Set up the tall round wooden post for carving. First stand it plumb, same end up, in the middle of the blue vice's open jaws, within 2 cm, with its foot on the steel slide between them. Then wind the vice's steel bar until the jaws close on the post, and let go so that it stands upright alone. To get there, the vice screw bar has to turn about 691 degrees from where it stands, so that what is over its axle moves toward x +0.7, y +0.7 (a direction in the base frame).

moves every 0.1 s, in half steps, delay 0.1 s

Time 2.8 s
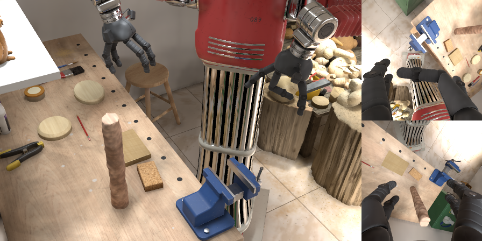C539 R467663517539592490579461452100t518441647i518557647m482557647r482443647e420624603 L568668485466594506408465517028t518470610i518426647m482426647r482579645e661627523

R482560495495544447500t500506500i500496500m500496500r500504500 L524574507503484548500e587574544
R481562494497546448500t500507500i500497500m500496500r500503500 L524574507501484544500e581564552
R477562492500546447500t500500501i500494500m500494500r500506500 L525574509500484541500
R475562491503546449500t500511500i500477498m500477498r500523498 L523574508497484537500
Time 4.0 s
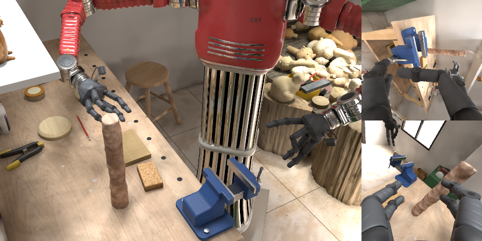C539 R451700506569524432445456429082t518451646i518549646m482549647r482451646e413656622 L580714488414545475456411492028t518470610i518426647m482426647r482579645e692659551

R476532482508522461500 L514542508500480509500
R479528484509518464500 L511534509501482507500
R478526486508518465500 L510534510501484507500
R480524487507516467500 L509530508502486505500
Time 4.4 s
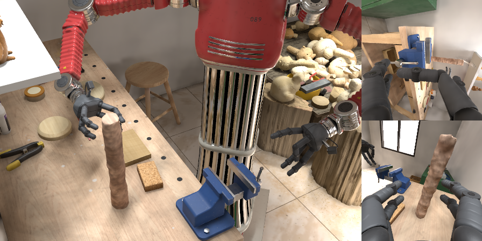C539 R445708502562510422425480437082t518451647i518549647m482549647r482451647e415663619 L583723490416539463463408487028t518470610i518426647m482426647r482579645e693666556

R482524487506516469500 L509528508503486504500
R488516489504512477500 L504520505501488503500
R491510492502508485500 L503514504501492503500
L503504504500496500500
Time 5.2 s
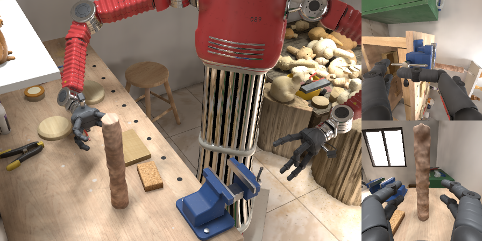C539 R441712498555500416416500445082t518451647i518549647m482549647r482451647e416668617 L585729491419538455467407482028t518470610i518426647m482426647r482579645e693672560

hold
R501496503
R501494503
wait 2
L500498500
Rt500502500i500499500m500499500r500501500
R505498491t500505500i500496500m500496500r500504500
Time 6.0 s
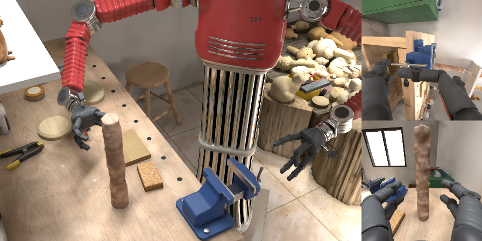C539 R441712499555500416416500445081t518451647i518549647m482549647r482451647e416668617 L585729490419538455467407482028t518470610i518426647m482426647r482579645e693672560

R512500479t500506500i500495500m500495500r500505500
R523500463t500504500i500495500m500495500r500505500
R533498450i500495500m500495500r500505500
R537496443t500503500i500495500m500495500r500505500
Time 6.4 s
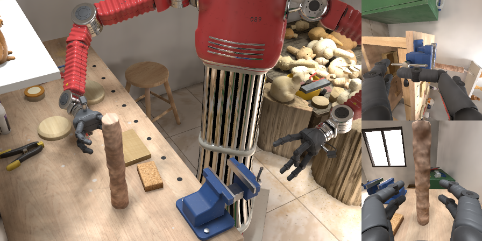C539 R446712491555500417417500445071t518457647i518544647m482544647r482456647e418670611 L585729490419538455467407482028t518470610i518426647m482426647r482579645e693672560

R537496443t500504500i500495500m500495500r500505500
R534498452t500505500i500495500m500495500r500505500
R529498461t500505500i500495500m500495500r500505500
R519498474t500505500i500495500m500495500r500505500
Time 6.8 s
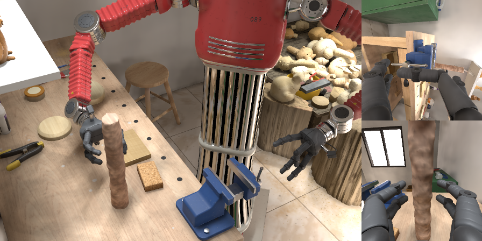C539 R452712480555500417417500445060t518462647i518538647m482538647r482462647e422673602 L585729490419538455467407482028t518470610i518426647m482426647r482579645e693672560

R513496485t500505500i500495500m500495500r500505500
R504498493t500505500i500495500m500495500r500505500
Rt500505500i500495500m500495500r500505500
R502498501t500505500i500495500m500495500r500505500
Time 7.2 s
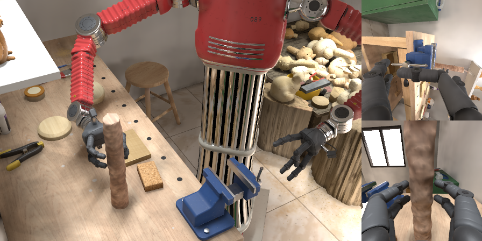C539 R454712478555500416416500445050t518468647i518533647m482533647r482467647e423673600 L585729490419538455467407482028t518470610i518426647m482426647r482579645e693672560

Rt500502500i500497500m500497500r500503500
Rt500514497i500479495m500479495r500520495
Rt500525491i500463486m500463486r500536486
Rt500531488i500456480m500455480r500544480
hold
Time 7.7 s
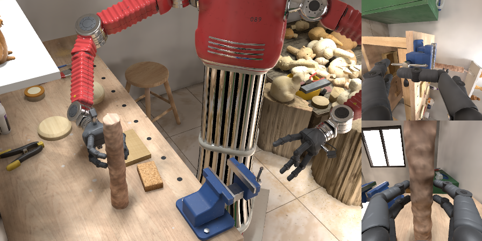C539 R454712478555500416416500445045t518470646i518531647m482532647r482470646e423674600 L585729490419538455467407482028t518470610i518426647m482426647r482579645e693672560

Rr500541482
Ri500456480m500456480
Rt500528489
R502488501
R502478501
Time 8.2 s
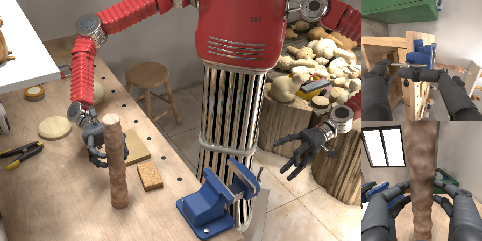C539 R454712478555500416416500445045t518471646i518531647m482532646r482470646e422673600 L585729490419538455467407482028t518470610i518426647m482426647r482579645e693672560

R503452502
R508430502
R520410502498496499500
R534402501500488500500
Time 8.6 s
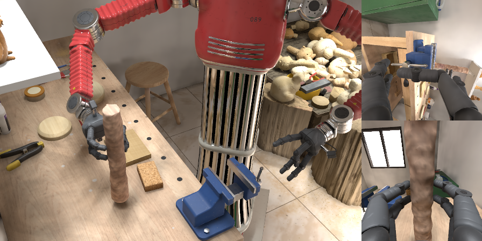C539 R456700478556500417417500444044t518471646i518531647m482531646r482470646e420667602 L585729490419538455467407482028t518470610i518426647m482426647r482579645e693672560

R548404500500486500500
R562410500500484500500
R577424502498484499500
R584436501498486499500
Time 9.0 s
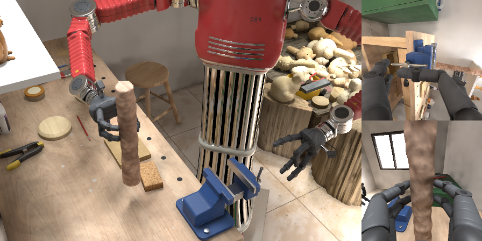C539 R469682478564500424424500436044t518471646i518531647m482532646r482470646e419658601 L585729490419538455467407482028t518470610i518426647m482426647r482579645e693672560

R594448500500486500500
R598456500500484500500
R603466500500484500500
R605474501500486500500
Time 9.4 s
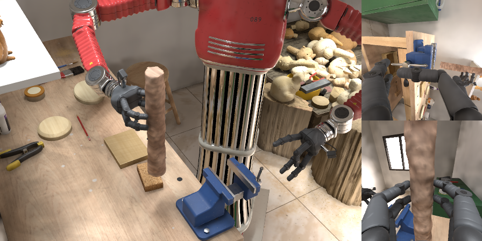C539 R490673477572500431431500428044t518471646i518531647m482531646r482470646e421654594 L585729490419538455467407482028t518470610i518426647m482426647r482579645e693672560

R605480501498486499500
R605484501498484499500
R603490500500486500500
R607492501500486500500
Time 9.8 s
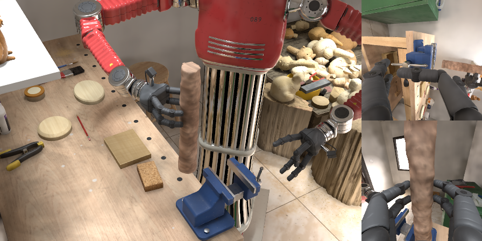C539 R512671477579500439439500421044t518471646i518531647m482531646r482470646e427655584 L585729490419538455467407482028t518470610i518426647m482426647r482579645e693672560

R606496502500486500500
R602498502500486500500
R589498502500488500500
R575498501500492500500
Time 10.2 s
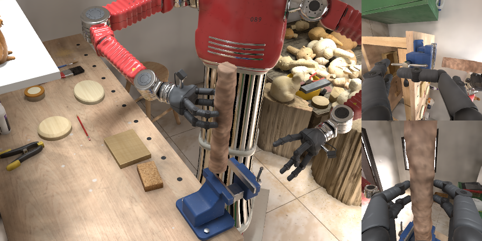C539 R534671477585500447447500415044t518471646i518531647m482531646r482470646e435656573 L585729490419538455467407482028t518470610i518426647m482426647r482579645e693672560

R552498502
R530498503
R514496503
R506496501
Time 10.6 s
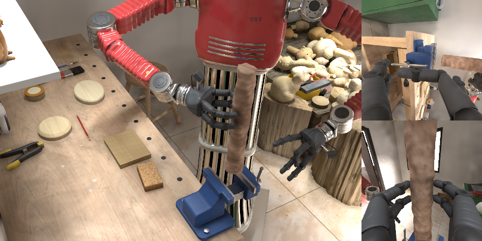C539 R541671477586500448448500414044t518471646i518531647m482531646r482470646e439658569 L585729490419538455467407482028t518470610i518426647m482426647r482579645e693672560

R503496502
R501496503
hold
hold
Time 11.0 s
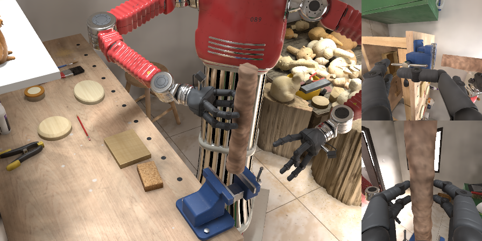C539 R542671477586500448448500414044t518471646i518531647m482531646r482470646e439658569 L585729490419538455467407482028t518470610i518426647m482426647r482579645e693672560

hold
R499496502
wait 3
R496510503 L499512511
R491526504 L497530521
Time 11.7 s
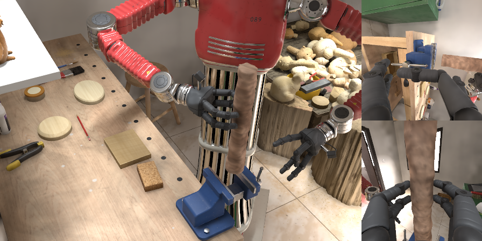C539 R542671477586500448448500414044t518471646i518531647m482531646r482470646e439658569 L585729490419538455467407482028t518470610i518426647m482426647r482579645e693673560

R493544505 L493556533
R498552503 L488572534
R501560503 L477584528
R500560500 L467582514
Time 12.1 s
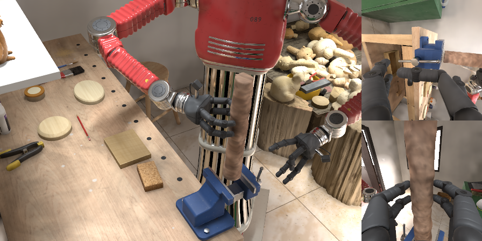C539 R540682477586500448448500414044t518471646i518531647m482531646r482470646e440666570 L583743497419538455467407482028t518470610i518426647m482426647r482579645e690687566

R499556502 L456560496
R499550502 L450538483
R501534503 L461514480500498500500
R502524501 L476504486
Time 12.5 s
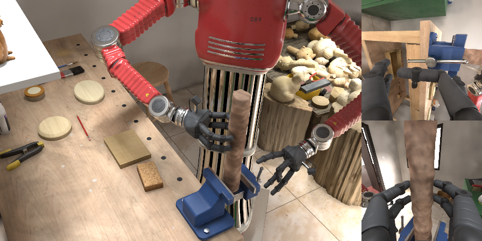C539 R540694477586500448448500414044t518471646i518531647m482531646r482470646e442673571 L573755495419537455467407482028t518470610i518426647m482426647r482579645e682697563

R503512504 L490498494
R501504503
R499500502
hold
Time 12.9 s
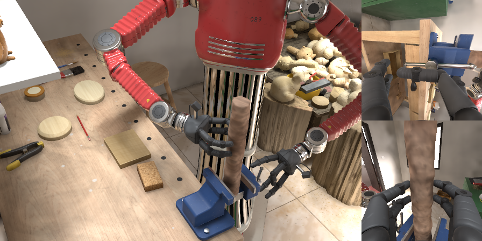C539 R540697477586500448448500414044t518471646i518531647m482531646r482470646e442674571 L571755494419537455468407482028t518470610i518426647m482426647r482579645e681697562

hold
L511492485
L521490466
L531500444
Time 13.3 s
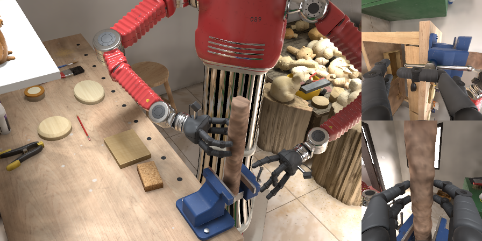C539 R540697477586500448448500414044t518471646i518531647m482531646r482470646e442674571 L573754490419537454467407482028t518470610i518426647m482426647r482579645e681696560

R500500500 L538516432
L540540428
R501500498 L536562440r500497501
L522582464r500495502
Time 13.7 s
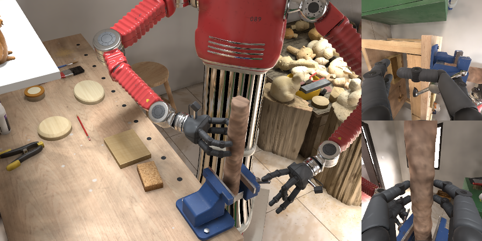C539 R540697477586500448448500414044t518471646i518531647m482531646r482470646e442674571 L580762478419537455467407483028t518470610i518426647m482426647r482584642e675702559

R498500499 L507588488r500489505
L490590517r500486506e451554518
L478582543
L463562566
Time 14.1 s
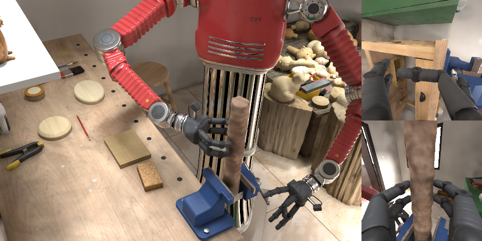C539 R540697476586500448448500414044t519471646i518531647m482531646r482470646e442674571 L579778478419536454469407481028t518470610i518426647m482426647r482586640e665713563

R497500501 L453538584r500485507
L450506589
L450478584
R499500502 L456444570
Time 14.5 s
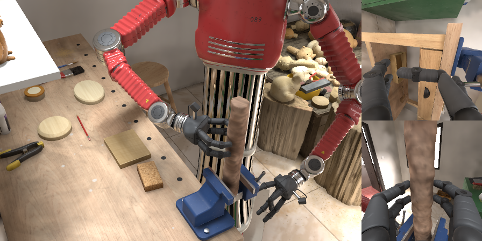C539 R539697476586500448448500414044t519471646i518531647m482531646r482470646e442674571 L570781494419537454468407480028t518470610i518426647m482426647r482571647e666716571

R497500501 L470422550
L484410525
L496406500
L511412472
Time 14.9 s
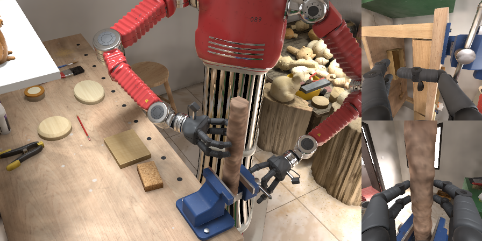C539 R539697476586500448448500414044t519471646i518531647m482531646r482470646e442674571 L567765500419538454467407481028t518470610i518426647m482426647r482561651e676706567

R498500499t500527490i500456479m500456479r500540483 L525424447t500500499
L539448426
L546474414t500500498
L547508412
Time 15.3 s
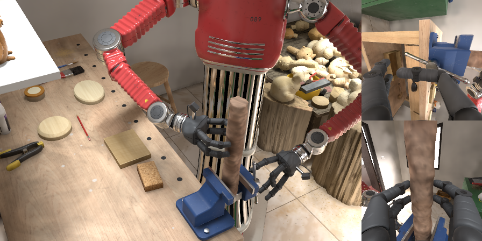C539 R539697476586500448448500414044t519471646i518531646m482531646r482470646e442674571 L573755488419537455467407483028t518470608i518426647m482426647r482565649e680696558

R500500500 L545534420
L537564438
L525582459e453550499
L509592489
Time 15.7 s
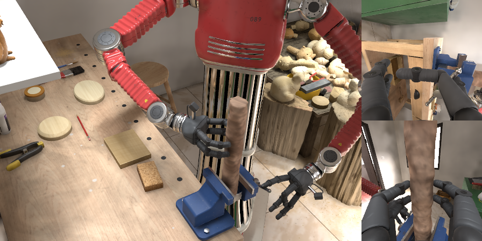C539 R539697476586500448448500414044t519471646i518531646m482531646r482470646e442674571 L579766475418537455467407483028t518470607i518426647m482426647r482581643e672703557

L495590513t500500501
L477582545t500500502
L466566566
L457538581
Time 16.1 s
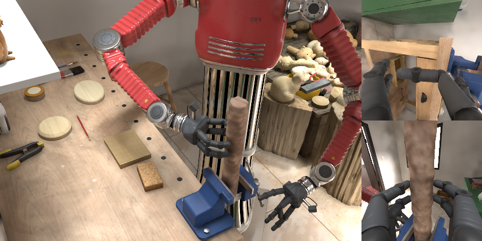C539 R539697476586500448448500414044t519471646i518531646m482531646r482470646e442674571 L575781481419536454469407481028t518470609i518426647m482426647r482583642e664714563

L451510587
L453478584
L457450572
L471426548
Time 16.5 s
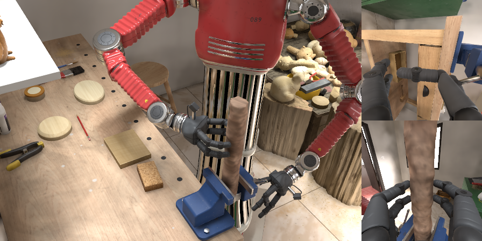C539 R539697476585500448448500415044t519471646i518531646m482531646r482470646e442674571 L567778497420538454468407480028t518470609i518426647m482426647r482568649e668714570

L483412527
L498406499
L510410474
L526426446t500500499
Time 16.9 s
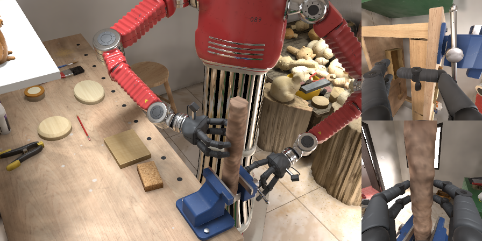C539 R539697476585500448448500415044t519471646i518531646m482531646r482470646e442674571 L566761498419538455467407482028t518470609i518426647m482426647r482559651e677703563

L538448428
L546476414t500500499
L547504412t500500498
L544530422
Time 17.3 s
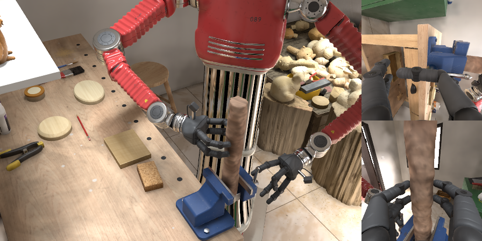C539 R539697476586500448448500414044t519471646i518531646m482531646r482470646e442674571 L573755483419537455467407484028t518470608i518426647m482426647r482568648e678696556

L537548438t500500499
L526554462e471526495
L519552479
L519544483t500500501
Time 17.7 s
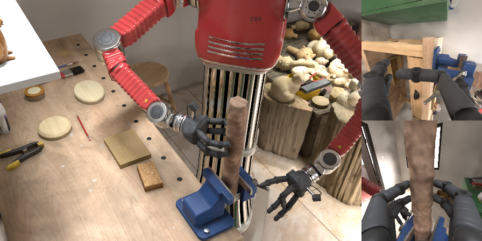C539 R539697476585500448448500415044t519471646i518531646m482531646r482470646e442674571 L576763476418536456468407485028t518470607i518426647m482426647r482591638e672701555

L519536486t500500502
L519526487
hold
hold
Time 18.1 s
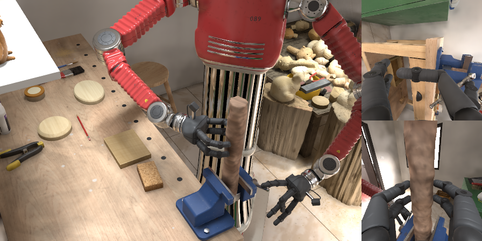C539 R539697476585500448448500415044t519471646i518531646m482531646r482470646e442674571 L576766475418535455467407486028t518470609i518426647m482426647r482599632e670703555

hold
Rt500514496i500476492m500476492r500522494 L516510495t500500499
Rt500501500i500499500m500499500r500501500 L513498501
Rt500499500i500501500m500501500r500499500 L512480511
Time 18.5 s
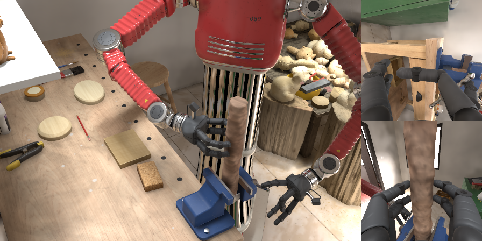C539 R539697476585500448448500415046t519470646i518532646m482532646r482469646e442674571 L577765475418536455467407485028t518470608i518426647m482426647r482596634e672702555

R500500500 L513466521
R492500507t500499500 L525464533
R478498515i500501500m500501500r500500499 L538468539
R458494527t500496500i500504500m500504500r500496500 L546470540r500495502
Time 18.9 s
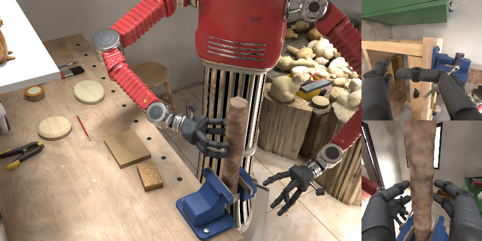C539 R537698477585500448448500415049t519468646i518533646m482533646r482468646e440673572 L582758481419537454467407482028t518470608i518426647m482426647r482573647e680695559

R440492537t500492500i500508500m500508500r500492500 L552474538t500500501r500498501
R430490543t500489500i500510500m500510500r500489501 L556474536
R427486544t500488500i500512500m500512500r500488500 L555472533
R434484541t500488500i500512500m500512500r500487500 L549472527
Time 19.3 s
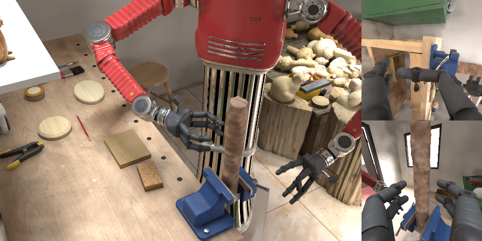C539 R522696486585500448448500415069t519458646i518543647m482543647r482458647e431670583 L593752488419538454467407482028t518470609i518426647m482426647r482571648e689688567

R444486535t500488500i500512500m500512500r500487500 L539474524
R461488524t500488500i500512500m500512500r500487500 L528480516
R476488514m500508500 L517486510
R490494506
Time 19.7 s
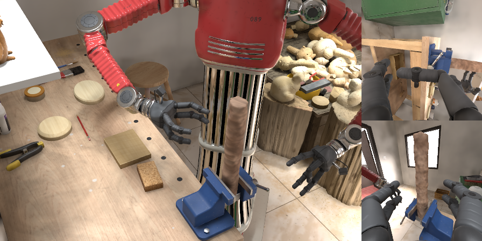C539 R514694491585500448448500415097t519443646i518556647m482557647r482443647e425666590 L600748492419538454467407482028t518470609i518426647m482426647r482571648e694683571

hold
L499498502
R501498503
hold
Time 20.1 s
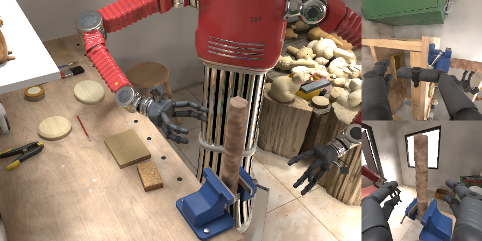C539 R513694492586500448448500414100t519442646i518558647m482558647r482442646e425666590 L600748492419537455467407482028t518470609i518426647m482426647r482571648e694683572

hold
hold
hold
hold
hold
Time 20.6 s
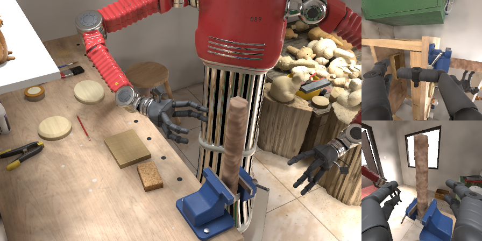C539 R513694492586500448448500414100t519442646i518558647m482558647r482442646e425666590 L600748492419537455467407482028t518470609i518426647m482426647r482571648e694683572

hold
hold
hold
hold
hold
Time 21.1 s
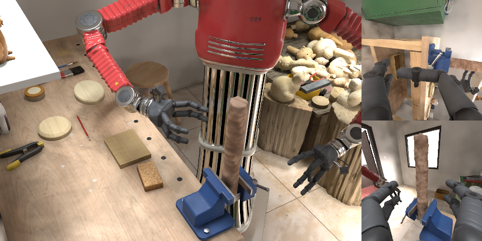C539 R513694492586500448448500414100t519442646i518558647m482558647r482442646e425666590 L600748492419537455467407482028t518470609i518426647m482426647r482571648e694683572

hold
hold
